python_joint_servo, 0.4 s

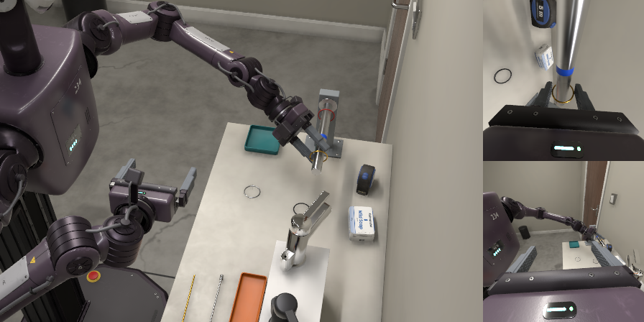R joints 9 72 17 127 -51 52 -107, 375 -142 439, 1 98 -21, 100 -1 2, 110. L joints 36 64 -51 98 -17 -3 -9, 645 229 174, 77 -48 -41, 47 0 88, 45. Torso joints 746. Camera 703 -902 1303, -15 68 -72, 98 21 -1
right.servo_j([0.153, 1.252, 0.299, 2.218, -0.897, 0.908, -1.864])
right.gripper.move(0.110)
left.servo_j([0.631, 1.109, -0.882, 1.716, -0.291, -0.060, -0.155])
left.gripper.move(0.045)
torso.move(0.746)

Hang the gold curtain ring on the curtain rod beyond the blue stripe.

left.servo_j([0.602, 1.206, -0.848, 1.620, -0.294, 0.126, -0.154])
left.gripper.move(0.039)
